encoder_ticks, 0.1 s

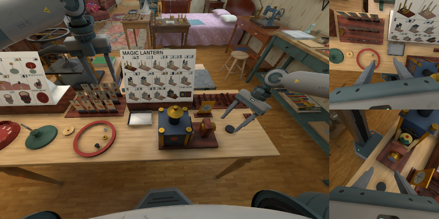R joints 106 75 -120 113 -65 70 -84, 446 -365 114, -17 42 -89, 92 39 0, 78. L joints 102 41 -82 103 -78 103 -106, 585 217 312, 0 0 -100, 18 -98 0, 68. Torso joints 707. Base. Camera 133 -7 620, 65 -5 -76, -8 -100 0
3249,2896,685,3336,1314,2839,1091,78,3209,2515,1111,3218,1162,3217,841,68,707,0,0,2048

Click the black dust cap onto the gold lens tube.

3263,2860,683,3372,1194,2888,1035,78,3209,2516,1111,3218,1162,3217,841,68,707,0,0,2048
